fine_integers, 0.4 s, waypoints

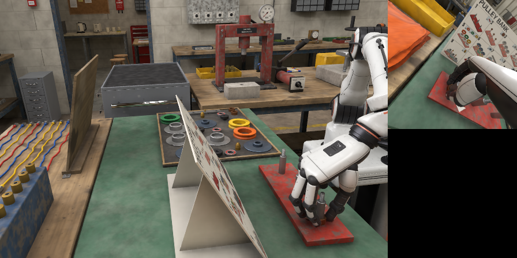R 486 556 42, 0 -1 -100, 100 -4 0, 19, tips 21 47 176, 33 84 177, 8 91 177, -14 61 80, -31 59 72. Base. Camera 854 1090 501, -12 -92 -37, -99 14 -3
48587,55646,4150,22643,21694,-129,1935,2061,4663,17597,3323,8383,17737,786,9070,17749,-1413,6053,7962,-3115,5921,7220,0,0,0

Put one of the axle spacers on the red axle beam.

48575,55658,4144,22653,21693,-116,1991,2061,4548,17599,3326,8501,17746,785,9194,17757,-1429,6055,7959,-3034,5873,7259,13,-6,-3
